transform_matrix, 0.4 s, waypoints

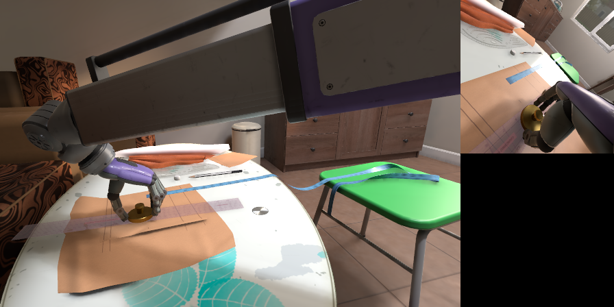R 531 -484 468, -2 -1 -100, -94 -34 2, 48, tips 15 15 122, 21 78 123, 3 78 124, -12 70 120, -28 72 108. Camera 453 27 733, -23 -93 -29, -97 24 -2
matrix: 0.342 -0.940 -0.022 0.531 -0.940 -0.341 -0.006 -0.484 -0.002 0.023 -1.000 0.468; gripper: 0.048; thumb: 0.015 0.015 0.122; index: 0.021 0.078 0.123; middle: 0.003 0.078 0.124; ring: -0.012 0.070 0.120; little: -0.028 0.072 0.108

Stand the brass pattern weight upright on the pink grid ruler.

matrix: 0.335 -0.942 -0.021 0.531 -0.942 -0.335 -0.012 -0.484 0.004 0.024 -1.000 0.468; gripper: 0.056; thumb: 0.016 0.010 0.122; index: 0.021 0.084 0.123; middle: 0.003 0.083 0.124; ring: -0.012 0.075 0.120; little: -0.028 0.077 0.108
